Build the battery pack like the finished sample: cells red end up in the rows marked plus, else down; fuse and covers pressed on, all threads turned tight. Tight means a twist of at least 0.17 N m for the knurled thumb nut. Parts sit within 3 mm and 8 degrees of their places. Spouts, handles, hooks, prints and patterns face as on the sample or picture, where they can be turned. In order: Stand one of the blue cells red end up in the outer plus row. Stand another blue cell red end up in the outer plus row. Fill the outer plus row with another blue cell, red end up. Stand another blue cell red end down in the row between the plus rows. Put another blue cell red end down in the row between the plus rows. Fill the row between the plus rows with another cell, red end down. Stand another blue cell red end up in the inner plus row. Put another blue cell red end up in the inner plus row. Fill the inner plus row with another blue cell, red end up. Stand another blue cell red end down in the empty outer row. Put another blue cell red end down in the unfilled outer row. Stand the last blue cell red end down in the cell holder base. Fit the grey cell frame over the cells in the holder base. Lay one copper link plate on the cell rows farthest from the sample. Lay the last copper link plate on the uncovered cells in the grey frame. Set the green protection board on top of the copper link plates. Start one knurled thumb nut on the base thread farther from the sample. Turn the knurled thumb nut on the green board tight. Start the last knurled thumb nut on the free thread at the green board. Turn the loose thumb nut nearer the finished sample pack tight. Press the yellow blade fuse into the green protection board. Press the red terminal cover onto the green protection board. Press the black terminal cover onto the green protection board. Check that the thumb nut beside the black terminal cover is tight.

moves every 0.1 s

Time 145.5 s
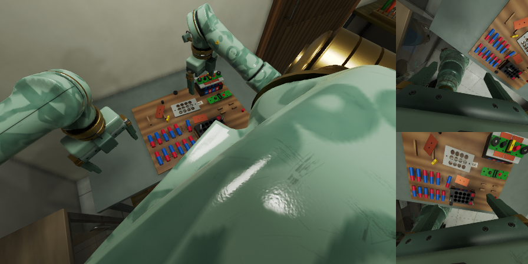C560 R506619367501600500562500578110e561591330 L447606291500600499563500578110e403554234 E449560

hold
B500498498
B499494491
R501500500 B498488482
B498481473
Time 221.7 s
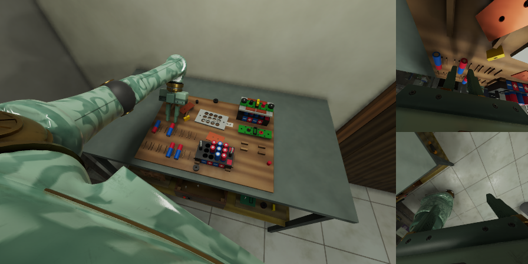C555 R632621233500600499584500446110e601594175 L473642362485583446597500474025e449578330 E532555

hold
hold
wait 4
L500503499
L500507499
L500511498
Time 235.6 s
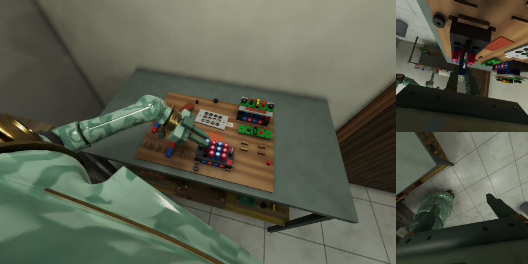C555 R632621233500600499584500446110e601594175 L511627325580556478527500596017e406591299 E532555

hold
hold
hold
L500499500
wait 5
L499500500
L499501500
L499503500
L499505500
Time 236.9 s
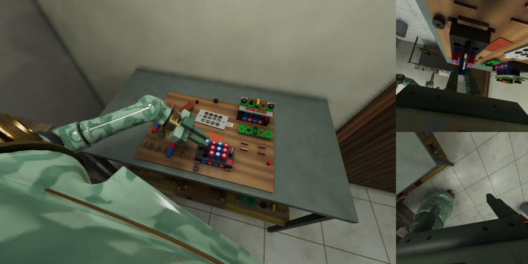C555 R632621233500600499584500446110e601594175 L510628325580556478527500596017e406591298 E532555

L499505500500499501500
L500505499
L500505499
L499506500
L499505500
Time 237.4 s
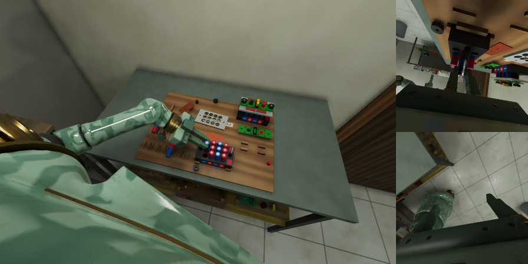C555 R632621233500600499584500446110e601594175 L510631325580556478526500596017e406592297 E532555

L500506500
L500506500
L500505500
L499505499
L499505499
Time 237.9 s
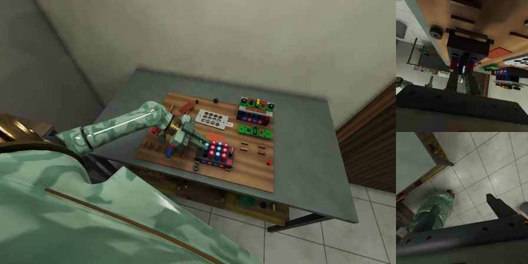C555 R632621233500600499584500446110e601594175 L510634325580556478526500597017e407593297 E532555

L500505500
L500504500
L500502500
hold
L499500500
hold
L500500500500500500510
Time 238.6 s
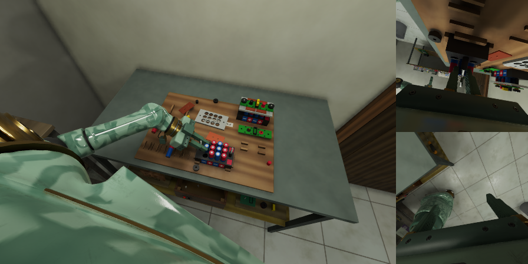C555 R632621233500600499584500446110e601594175 L510636325580556478526500597017e408594296 E532555

L500500500500500500505
hold
hold
L499499500
L497495500
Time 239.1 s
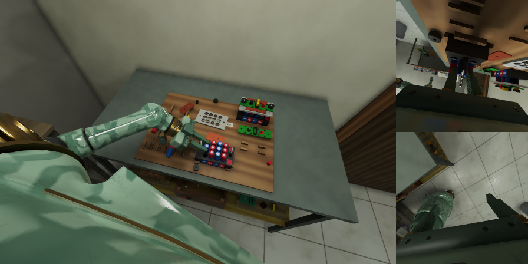C555 R632621233500600499584500446110e601594175 L510636325580556478526500597022e408594296 E532555

L494489501
L493474502
L494458502500501501500e487481513
L488462508502509502500
L478478516504520503503
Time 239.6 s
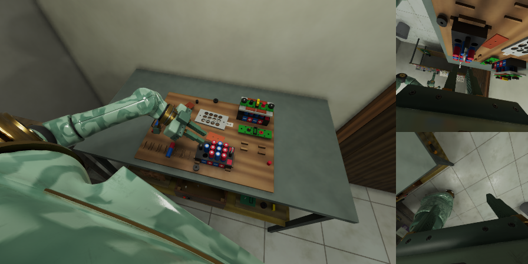C555 R632621233500600499584500446110e601594175 L506621327578558475531499595022e402586302 E532555

L471494523506526503500
L468505524506528503500
L467511525506529504500
L467515525507530504500
L467516525507530504500
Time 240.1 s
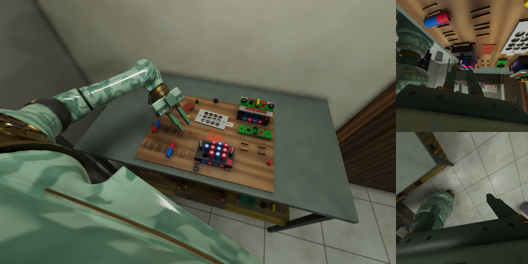C555 R632621233500600499584500446110e601594175 L491622339557565450570494571025e411579316 E532555

L467517525507529504500
L467517525507529505500e532497520
L467517525507530505500e534497518
L467517526507530505500e533495515
L467517526508529505500e531494514
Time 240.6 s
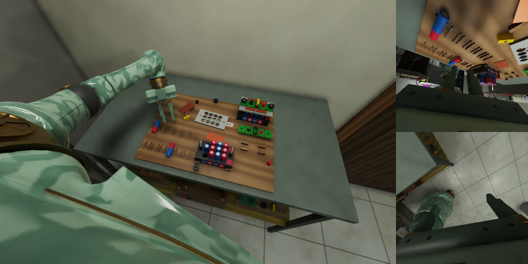C555 R632621233500600499584500446110e601594175 L471632354517576438598493519025e428577326 E532555

L467517525508529505500e528494512
L468518524507528505500
L475517518505522504500
L485516511503514503500
L493510506502507502500
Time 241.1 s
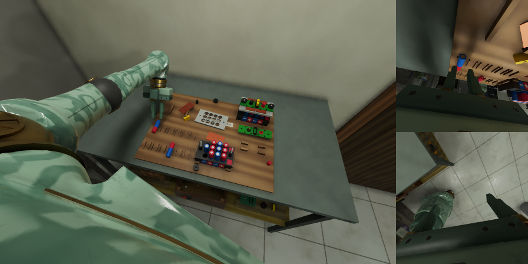C555 R632621233500600499584500446110e601594175 L457641365488582444597499477025e441576330 E532555

L497504502502503501500
L499501500
hold
hold
hold
L501500500
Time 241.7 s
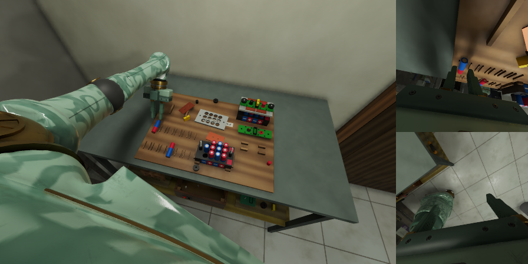C555 R632621233500600499584500446110e601594175 L457642366485583446597500474025e441577330 E532555

hold
hold
L500500500
hold
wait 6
L499500499
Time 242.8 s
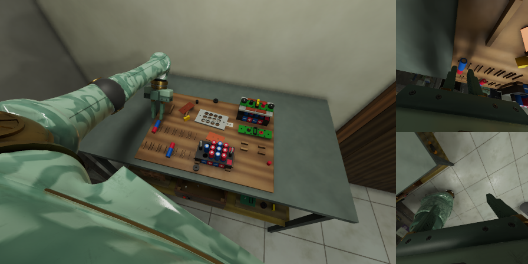C555 R632621233500600499584500446110e601594175 L457642366485583446597500474025e442576330 E532555

hold
L499499500
hold
hold
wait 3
L500503499
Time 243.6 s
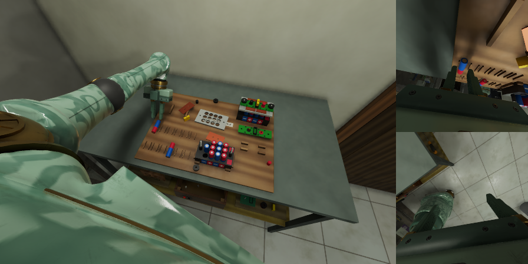C555 R632621233500600499584500446110e601594175 L457642366485583446597500474025e442576330 E532555

L500507499
L500511498
L500513498
L500512498
L500508499
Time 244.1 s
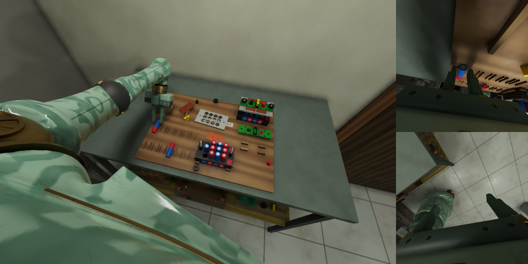C555 R632621233500600499584500446110e601594175 L457648365485583446597500474025e445578329 E532555

L499504500
L500501500500500499475
hold
hold
hold
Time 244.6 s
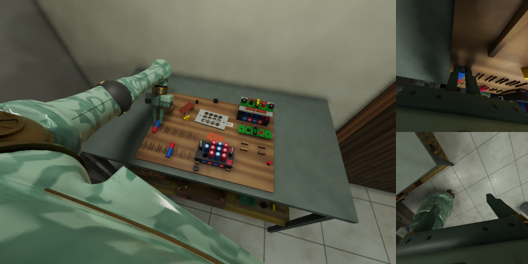C555 R632621233500600499584500446110e601594175 L457649365486583446597500475017e446578329 E532555

L500498499
L500491499
L502481498501501499500
L506470495505502497500
L510463490507503495500
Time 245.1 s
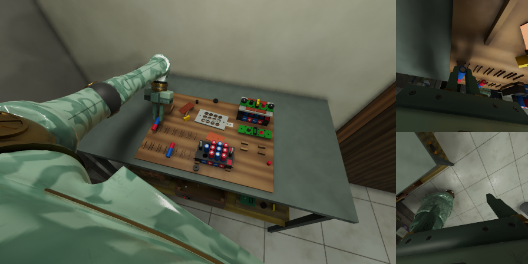C555 R632621233500600499584500446110e601594175 L458642364487585450596499473017e436578328 E532555

L513457486508504492500
L517452483510506491500
L520453478513507489500
L524459472516508486500e465492485
L528472468519510484500e470504479
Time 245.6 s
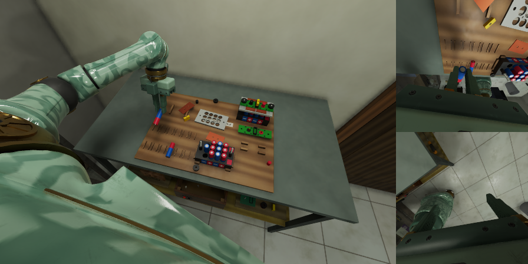C555 R632621233500600499584500446110e601594175 L468619353499596472591490460017e413571323 E532555

L529488465521511483500e475514473
L530500465522511482500e479523467
L530506466522511482500e485532461
L530509468522511482500e492539454
L531510471522511482500e499543446
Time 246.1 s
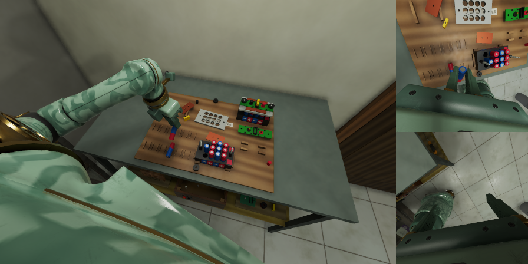C555 R632621233500600499584500446110e601594175 L484618335529595509575483436017e404585304 E532555

L532509475523511483500
L533508478523510483500
L534509481523510483500
L535510482523511483500
L531511484520510485500
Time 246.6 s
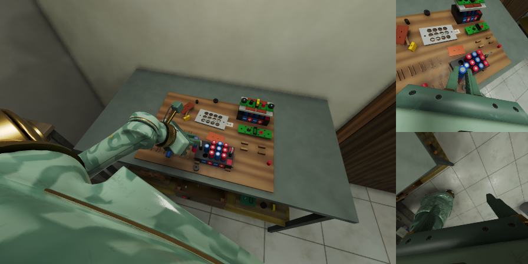C555 R632621233500600499584500446110e601594175 L503623323562570536556493417017e406602272 E532555

L522512488516508488500
L513510493510505492500
L505506497
hold
L500501499500501500500
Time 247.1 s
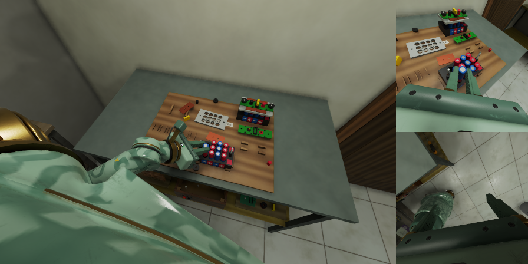C555 R632621233500600499584500446110e601594175 L509626320572556541549500413017e406602263 E532555

hold
hold
hold
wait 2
L500500500
L500502500
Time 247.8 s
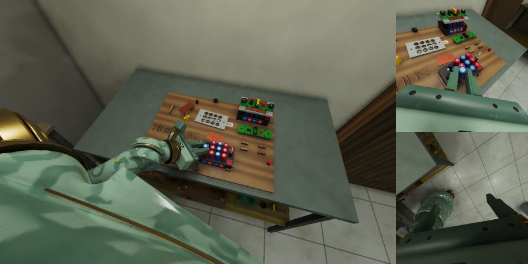C555 R632621233500600499584500446110e601594175 L509627319573556540549500413017e405602263 E532555

L500504500
L500505499
L500506499
L500506500
L500506500
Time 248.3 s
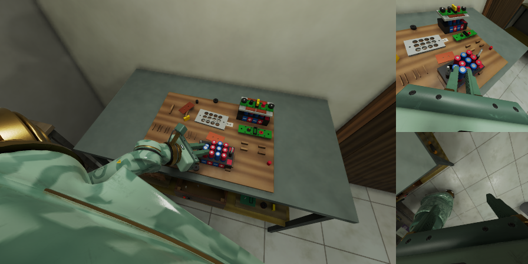C555 R632621233500600499584500446110e601594175 L509630319573556540549500413017e405602263 E532555

L500505500
L500505499
L500505499
L500505500
L499505500
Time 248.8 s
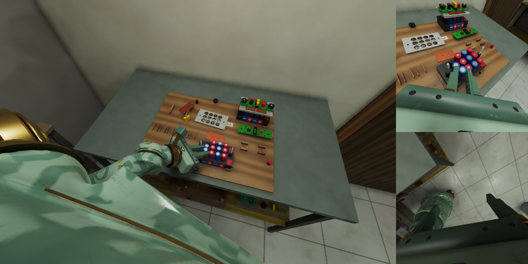C555 R632621233500600499584500446110e601594175 L509633319573556540549500413017e406602262 E532555

L499506500
L500506500
L500503500
hold
hold
L500500500500500500510
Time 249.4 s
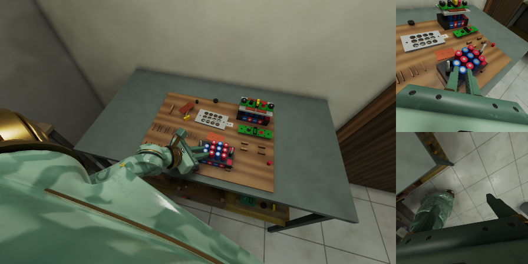C555 R632621233500600499584500446110e601594175 L509635319573556540549500413017e406602262 E532555

L500500500500500500505
hold
L497496498
L494491496
L485492498498494502500
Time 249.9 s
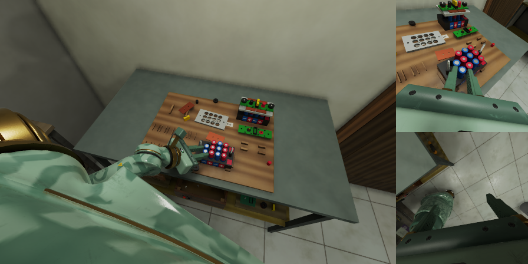C555 R632621233500600499584500446110e601594175 L508633319573556540549500413022e404601262 E532555

L475498501495487504503
L468503503492480506500
L463507505490476507500e520505457
L460509505490474508500e525506460
L460510505490474508500e528506467
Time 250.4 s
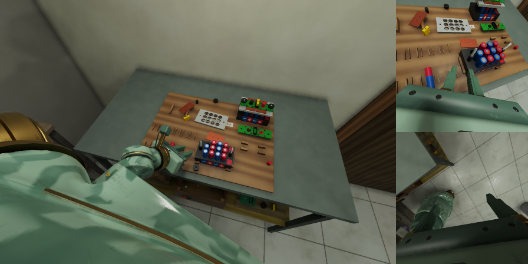C555 R632621233500600499584500446110e601594175 L491635321549569553576495436025e410602243 E532555

L460511506490474508500
L462512505490474508500
L470513503491479507500
L481512502494486505500
L490508501497492502500
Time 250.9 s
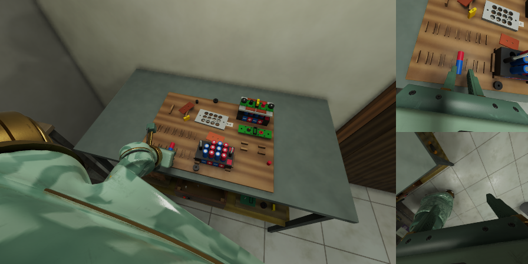C555 R632621233500600499584500446110e601594175 L474641323518582554595499470025e424606234 E532555

L496504500
L499501500
hold
hold
hold
L500503500
